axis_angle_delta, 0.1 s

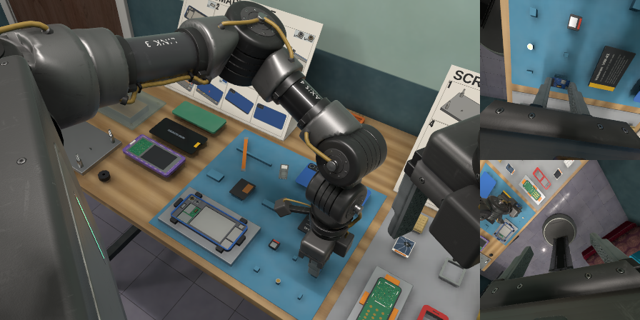R 375 -96 482, 0 0 -100, 0 -100 0, 110. L 480 159 41, 0 0 -100, 88 48 0, 33. Base. Camera 162 -170 787, 29 62 -73, 90 -43 -1

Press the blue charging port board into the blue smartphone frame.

right position: 0.0 0.0 0.0
left position: -0.5 0.7 0.1; rotation: 0.00 0.00 -1.00 8.4; gripper: 3.1
base: 0.0 0.0 0.0
